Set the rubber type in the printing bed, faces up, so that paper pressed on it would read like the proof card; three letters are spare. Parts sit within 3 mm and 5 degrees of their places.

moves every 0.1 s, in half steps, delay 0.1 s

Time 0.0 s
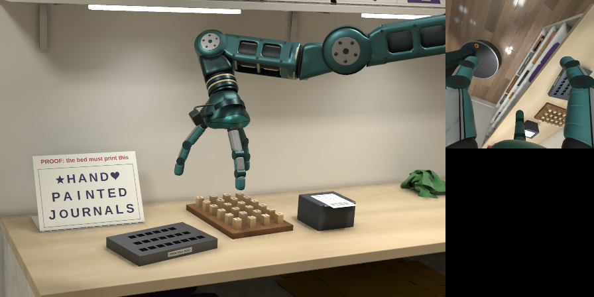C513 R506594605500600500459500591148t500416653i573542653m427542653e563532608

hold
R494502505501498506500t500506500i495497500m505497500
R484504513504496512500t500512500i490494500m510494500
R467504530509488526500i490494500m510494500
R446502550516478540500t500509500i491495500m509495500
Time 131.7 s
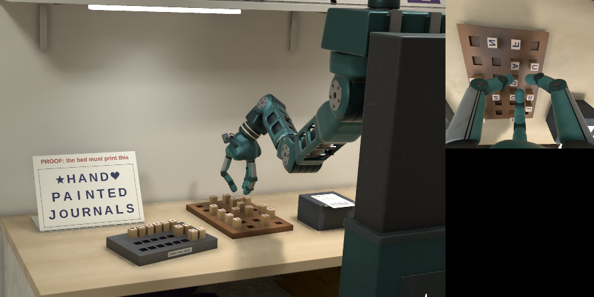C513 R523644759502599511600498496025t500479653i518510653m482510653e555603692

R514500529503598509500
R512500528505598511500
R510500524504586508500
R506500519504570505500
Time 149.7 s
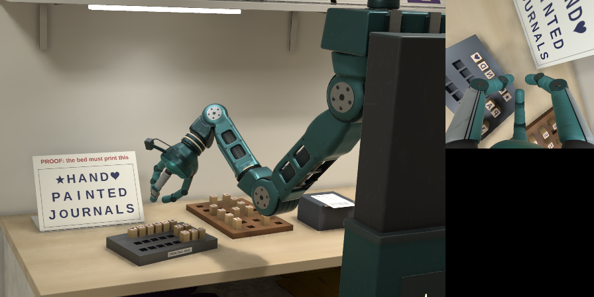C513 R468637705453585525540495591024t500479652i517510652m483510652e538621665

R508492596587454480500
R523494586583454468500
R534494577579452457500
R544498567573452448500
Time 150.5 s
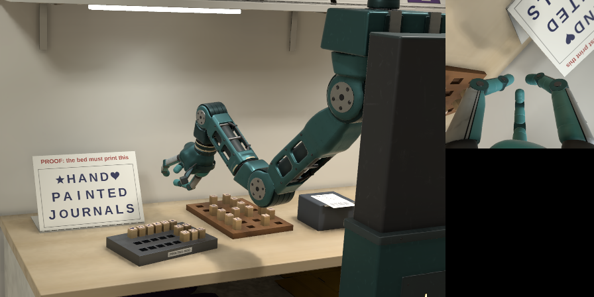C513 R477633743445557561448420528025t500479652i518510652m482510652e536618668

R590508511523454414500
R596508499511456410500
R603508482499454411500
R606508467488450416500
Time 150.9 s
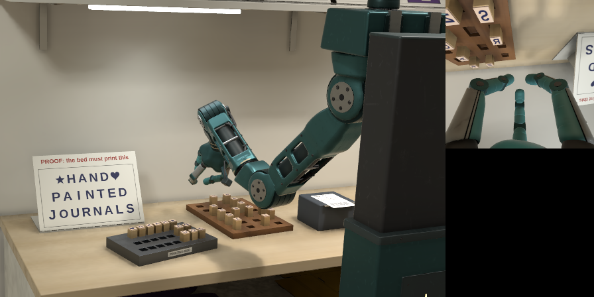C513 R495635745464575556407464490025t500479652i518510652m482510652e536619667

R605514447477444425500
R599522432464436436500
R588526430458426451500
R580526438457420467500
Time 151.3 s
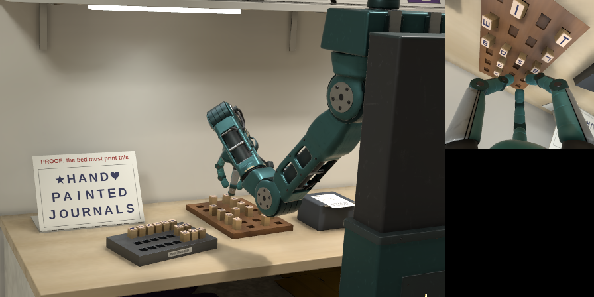C513 R515638737489592537410506457025t500479652i518510652m482510652e541623664

R569522460464412478500
R560514484476408486500
R548508502486416492500
R536506511492430494500
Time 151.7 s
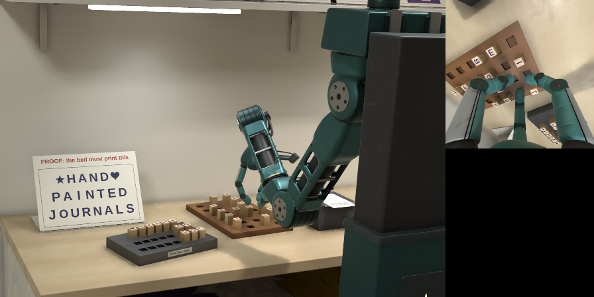C513 R533643725499600505462504408025t500479652i518510652m482510652e552629662

R522508510497454498500
R511510505498476499500
R506510502
R502508501500498500500
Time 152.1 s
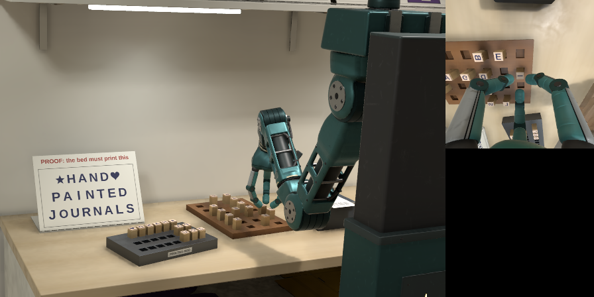C513 R538645727500600501496501400025t500479652i518510652m482510652e557630662

R500506500
hold
hold
hold
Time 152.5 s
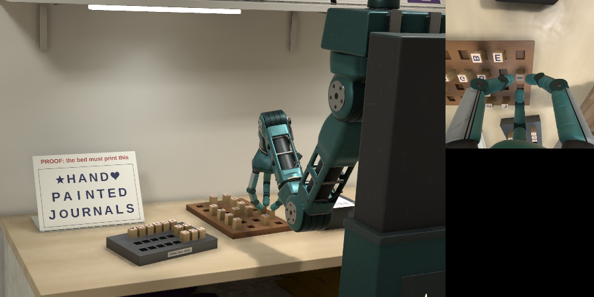C513 R538646727500600500499500400025t500479652i518510652m482510652e558630662

hold
R500510500
R500518500
R500526500
R500526500
R500524500
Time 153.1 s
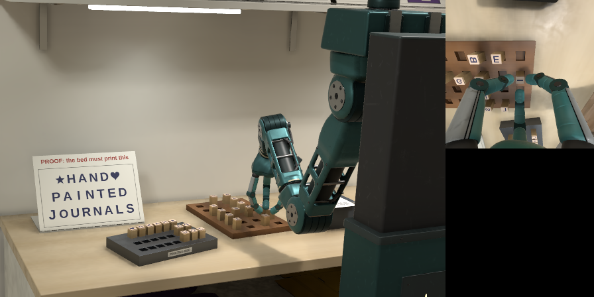C513 R538650727500600500498500400025t500479652i518510652m482510652e558631660

R500520500
R500512500
R500506500
hold
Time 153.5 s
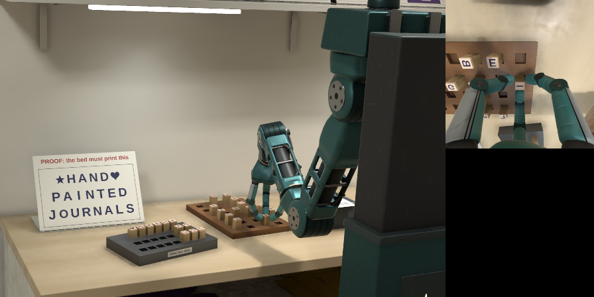C513 R538654727500600500498500400025t500479652i518510652m482510652e559632658

hold
Rt500502500i498499500m502499500
R500498500t500504500i496498500m504497500
Rt500504500
Rt500501500i499500500m501499500
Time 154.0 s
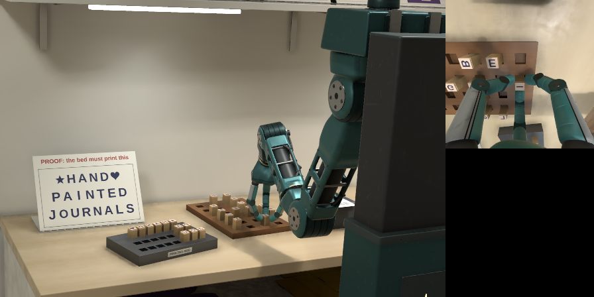C513 R538654727500600500498500400020t500482652i516509652m484509653e559632658

Rt500503498i495497497m505497497
Rt500506497i492495496m508495495
hold
Rt500504498i494497497m505497497
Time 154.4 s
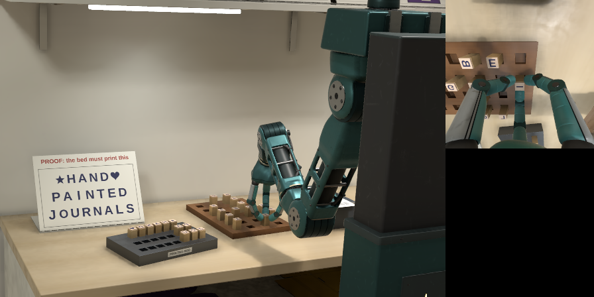C513 R538654727500600500498500400018t500482652i515509652m486508652e559632658

Rt500503499i496498498m504498498
hold
hold
R500492500
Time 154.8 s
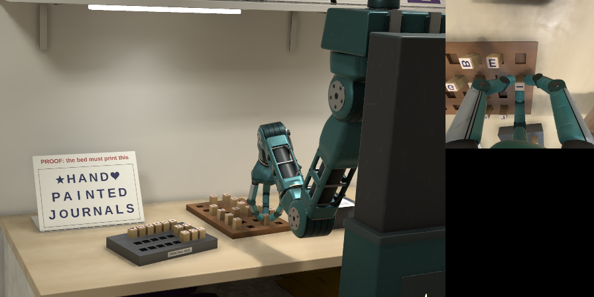C513 R538654727500600500498500400018t500482652i515509652m486508652e559632658

R500482500
R500468500
R498456499
R489452492500498500500
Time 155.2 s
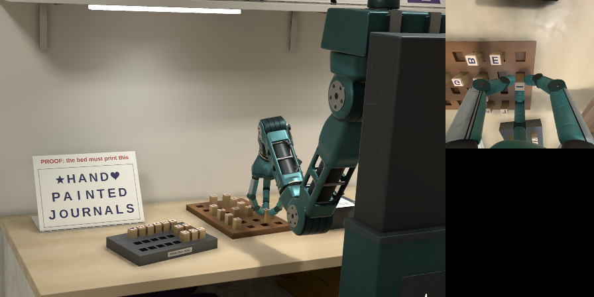C513 R538649727500600500498500400018t500482652i515509652m486508652e558631660

R471456482
R441472462504496498500
R412486444508492499500
R393494430509490497500
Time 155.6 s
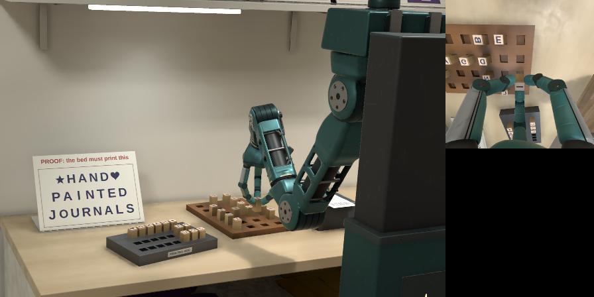C513 R529641721501600503501503400018t500482652i515509652m486508652e554629661

R386496425509492497500
R385498424509492497500
R383498426509490497500
R383496426509490497500
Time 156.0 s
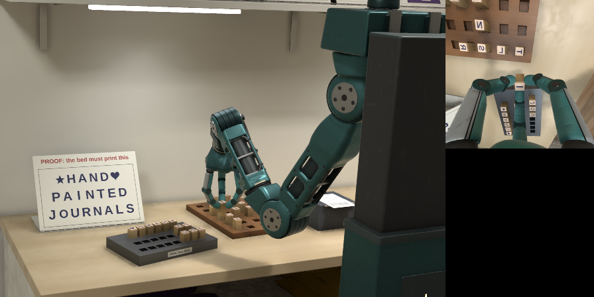C513 R505641706503599511508510401018t500482652i515509652m486508652e543630652

R387498428508492499500
R399498435508492499500i496496498m503498499
R417500447507492497500
R445504464
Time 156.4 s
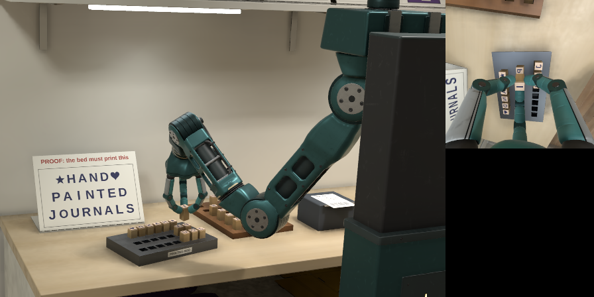C513 R485640693504598517513516402018t500482652i515509652m486508652e531627643

R470508479502498501500
R490510493
R498510499
Rt500504498i496496498m504497498
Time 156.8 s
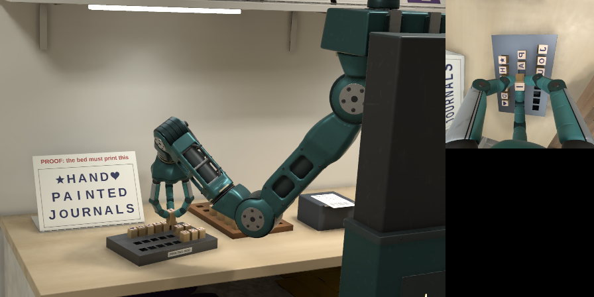C513 R477641687504598519516519403018t500482652i515509652m485509652e528626640

R500504500i496496498m504497498
Ri496496498m504497498
Ri495496497
Ri495496497
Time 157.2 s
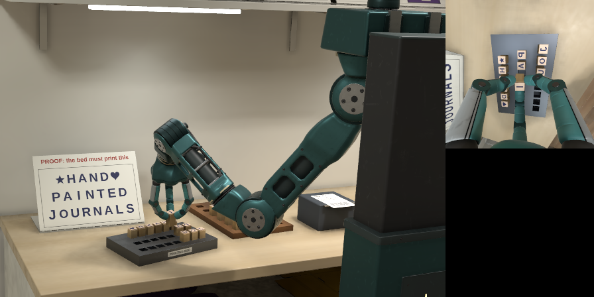C513 R477642687504598519516518403018t500483652i515509652m485508652e528626640

Rt500504498i495496497m505497497
Ri495496497
Rt500505498i495496497
Ri495495497m505497498
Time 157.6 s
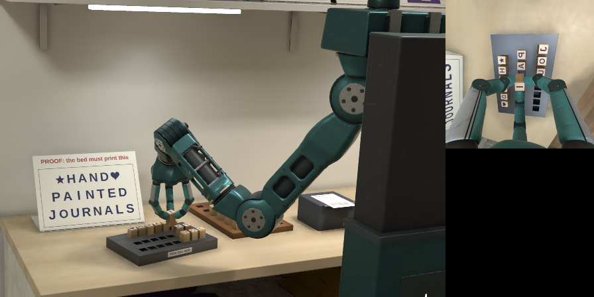C513 R477642687504598519516518403018t500483652i515509651m486508652e528626640

R502506501500500503500i495495497
R503514502499500504500i495495497
R503520502499500504500i495495498
R502522501i495495498
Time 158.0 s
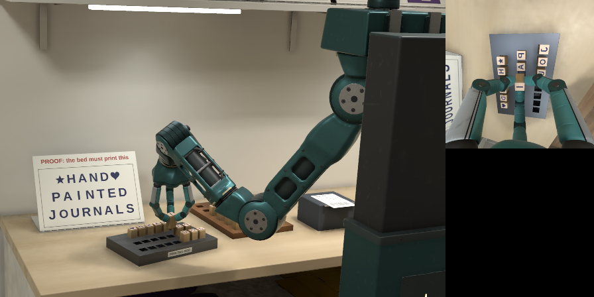C513 R477644688502598519515518403018t500483652i515509651m486508652e530627640

R502522501i495495498m505496498
R500518500i495495497
R500512497i495495497
R499508494i495495497
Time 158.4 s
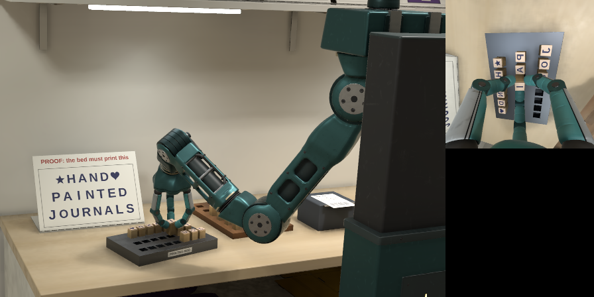C513 R477649688501598519515518403018t500483652i515509652m486508652e532629639

R499504494i495495497
R501504496499500502500i495495497
R500506500496500502500i495495497
R500506503494500501500i495495497
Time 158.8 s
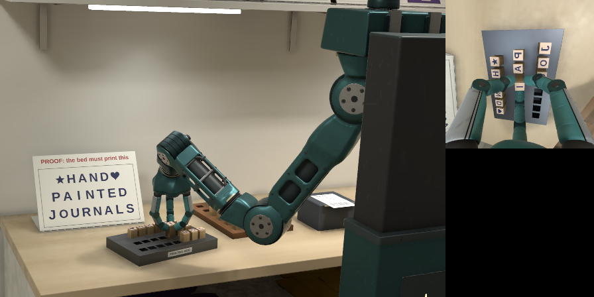C513 R477650687501598518515518403018t500483652i515509652m486508652e533629638

R500504503494500501500i495495497
Ri495495497m505496497
Ri495495497m505496497
Ri495495497m505496497
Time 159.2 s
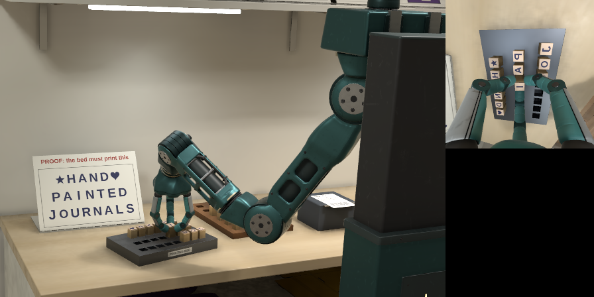C513 R477651687500599515515515402018t500483652i515509652m486508652e533629639

R500500500498500499500i495495497m505496498
R501504506493500500500i495495497m505496498
R501508508484500501500i495495497m505496498
R501510508482500502500i495495497m505496497
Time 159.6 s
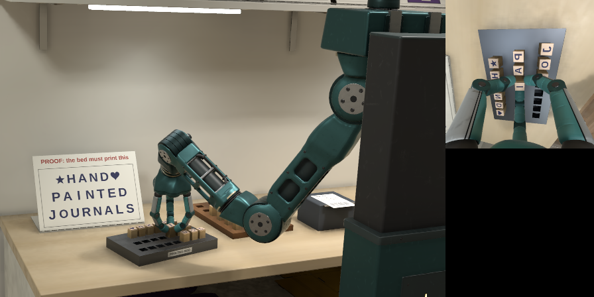C513 R477651687500599513515513402018t500483652i515509652m486508652e532629640

R501510508483500503500t500504499i496496498m504497498
R501508506t500501499i499499499m501499499
R502504501497500500500t500499500i501500500m499500500
Rt500499500i501501500m499501500
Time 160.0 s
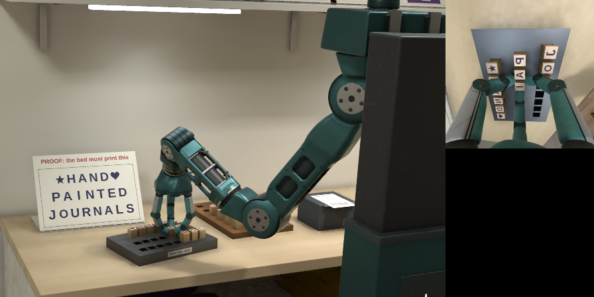C513 R477653689499600502515502401019t500482652i515509652m485509652e532628644

R500500500t500498500i502501500m498501500
Rt500497500i502501500m498501500
Ri502501500m498501500
Rt500499500i502501500
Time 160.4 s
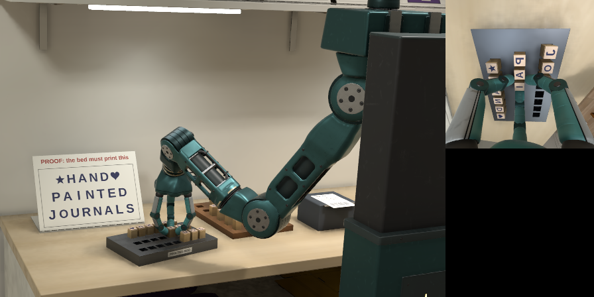C513 R477653689499600502515502401022t500480652i517510652m484509652e532628644

Ri502501500
Rt500501500i502501500
hold
hold
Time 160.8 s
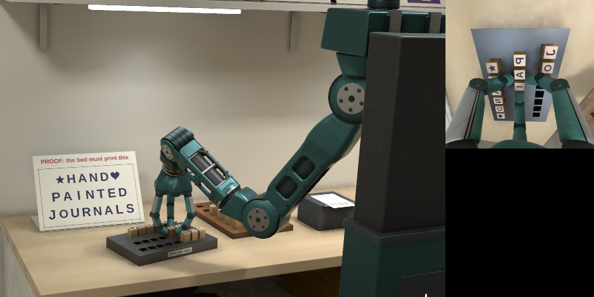C513 R477653689499600502515502401025t500479652i518510651m482510652e532628644

R500494500i502501501
R500484500
R500470500t500499500i501500501m498501500
R504462505500508500500
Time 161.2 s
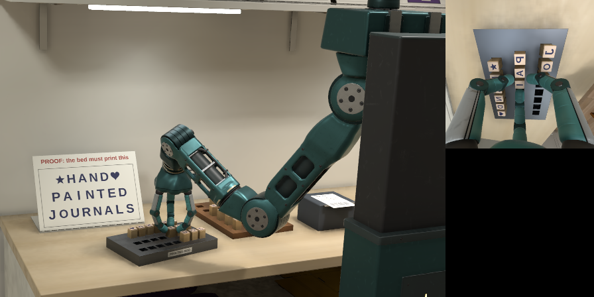C513 R477651689499600502515502401026t500480652i520511652m482510652e531627644

R511470527502532504500t500498500
R518484551504560508500
R522490574509582511500
R520488590515594518500t500501501i498499500m501499500
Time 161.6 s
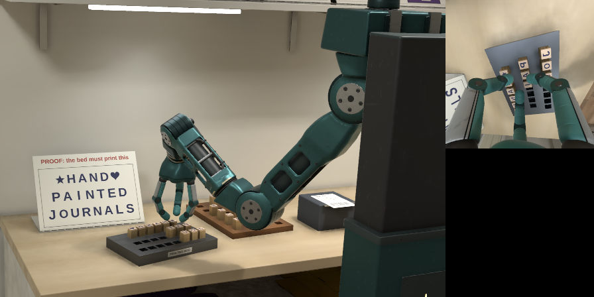C513 R480645696496600505484504401029t500478652i520511652m481511652e529624647

R514484605518594527500t500502500i496498499m504498499
R509482616520592534500t500501500i499499500m501499500
R500484619519588543500t500502499i497498499m503498499
R490486615515584552500t500500501i501500500m499500500
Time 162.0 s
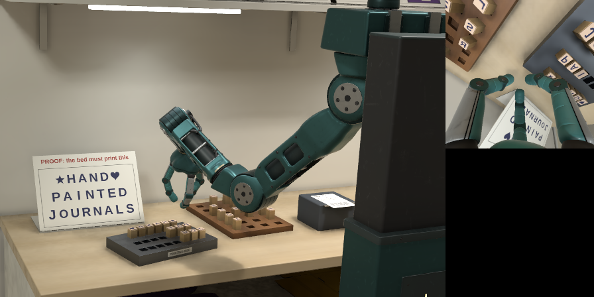C513 R482642719485596524424504435024t500479652i517510652m483510652e525618657

R482490599509580560500
R478492584501578564500t500500501m499501501
R476494566495578567500
R478494553487576567500
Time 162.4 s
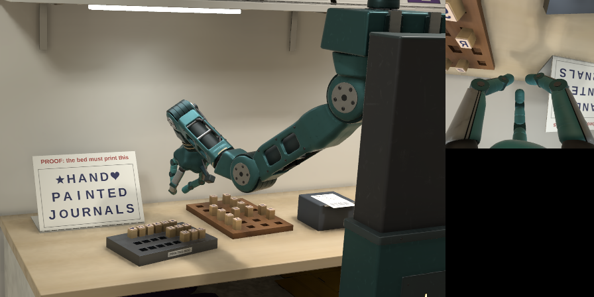C513 R478640740465583543406467488025t500479653i518510652m482510652e525609669

R483496539480576564500
R488498531473578559500
R495502521465578554500
R504504512461580549500
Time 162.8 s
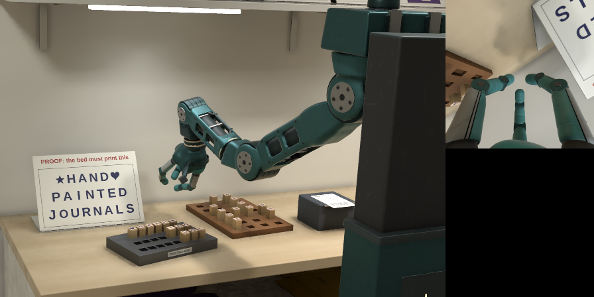C513 R474639749458573554439434543025t500480653i518510652m482510653e528604676

R514504508456580542500
R523506502450580536500
R536508498446580528500
R548512494444580522500
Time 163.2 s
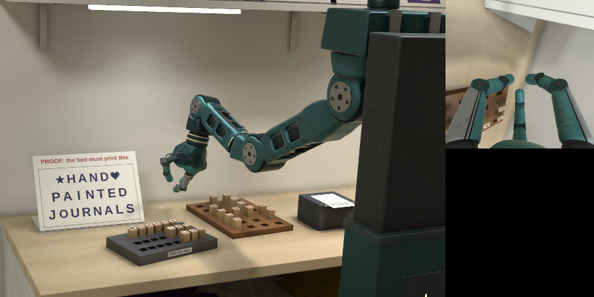C513 R478641750468580550497446584025t500480653i518510652m482510653e532601682

R561510494442582513500
R567510495443584509500
R565510509452586510500
R557508527462590513500
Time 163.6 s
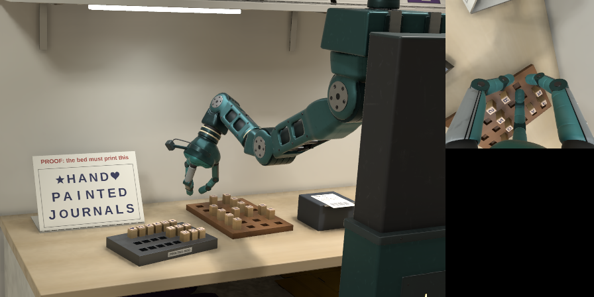C513 R491644748484595528555484582025t500480653i518510652m482510653e538598688

R545506551474594516500
R534502567485594519500
R528500568490584518500
R524500560496570517500
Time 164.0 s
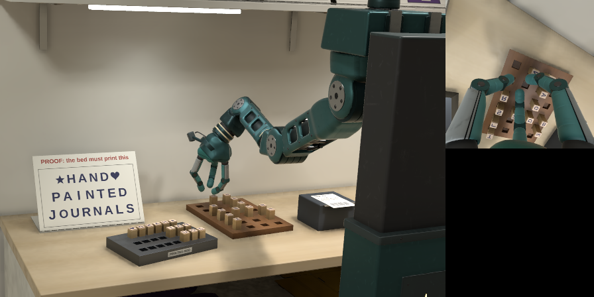C513 R500645759489597519595505530025t500480653i518510652m482510653e546598692

R515506542499546512500
R508510523501526506500
R503510509
R500510503
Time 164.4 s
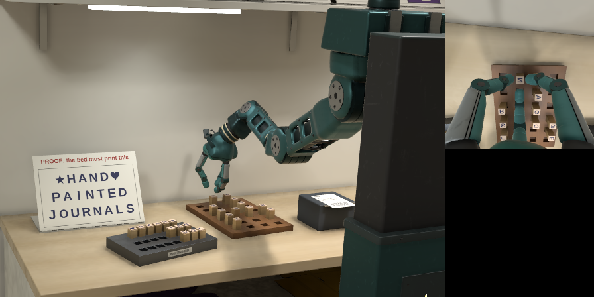C513 R503646767488597521599512500025t500480653i518510652m482510653e549598693

hold
R500504500500500500500
hold
R500500500
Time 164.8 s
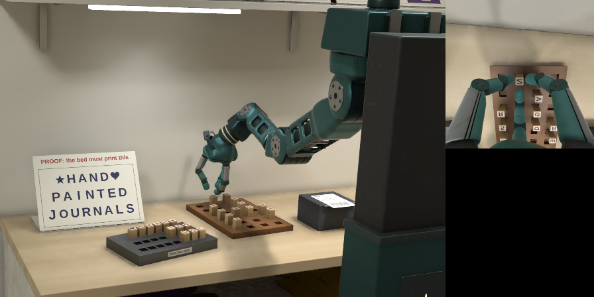C513 R503647767488597521599512500025t500480653i518510652m482510653e549598693

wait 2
R498508499
R500518497
R500524497
R500524500
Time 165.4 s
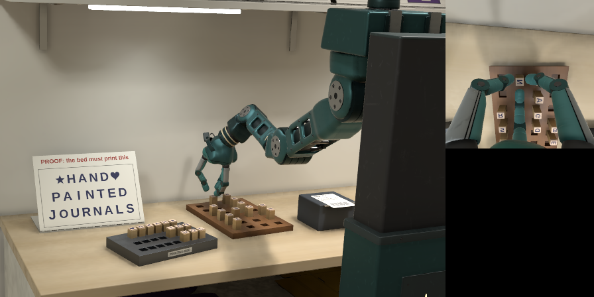C513 R503649767488597521599512500025t500480653i518510652m482510653e549599693

R500522500
R500518500
R500514500
R500506500
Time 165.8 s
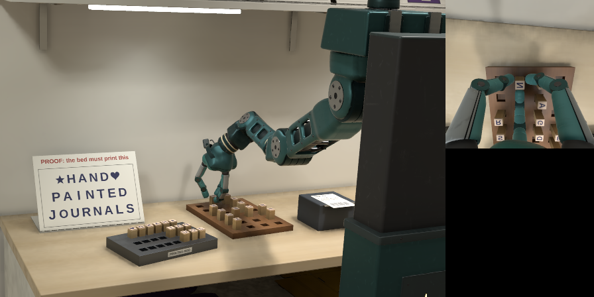C513 R503653767488597521599512500025t500480653i518510652m482510653e549599692

hold
Rt500504500i498499501m503498500
Rt500505500i496498501m505497500
Ri496498500
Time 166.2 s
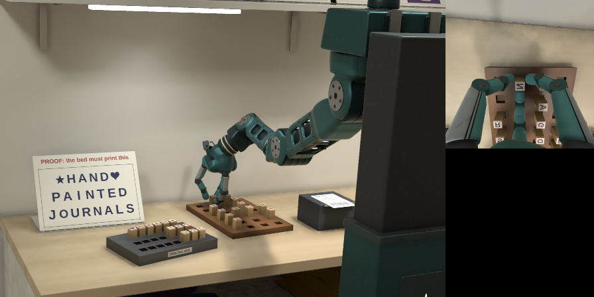C513 R503654767488597521599512500022t500481653i517510653m483510653e549599692

Rt500503498i497498498m503498498
Rt500506497i493496496m507496496
Rt500505497i494496496m506496496
Rt500506497i493496496m507496496
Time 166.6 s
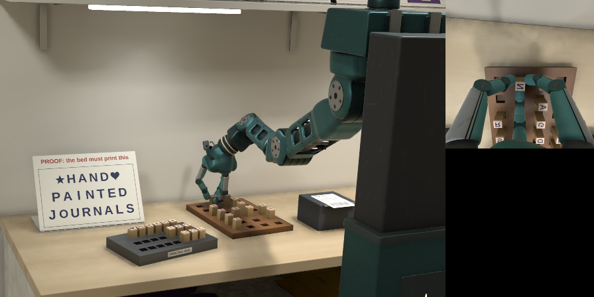C513 R503654767488597521599512500018t500484652i516509652m485509652e549599692

Ri493496496m507496496
hold
hold
R500492500
R500482500
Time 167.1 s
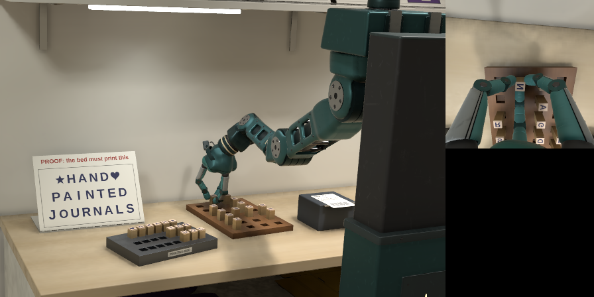C513 R503654767488597521599512500018t500484652i516509652m485508652e549599692

R500468500
R498456499501498498500
R494452491502488497500
R489456478503474492500
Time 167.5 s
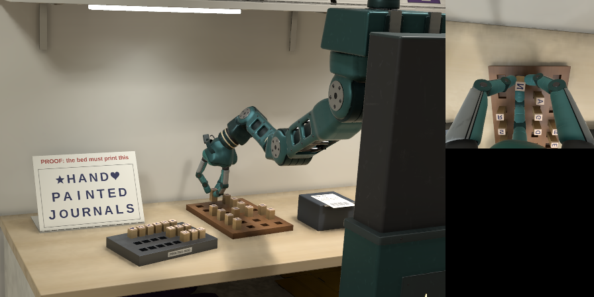C513 R503648767488597522599512501017t500484652i516509652m486508652e549599692

R479472456504450483500
R470488438506426475500
R465494432509410472500
R460494435514404473500
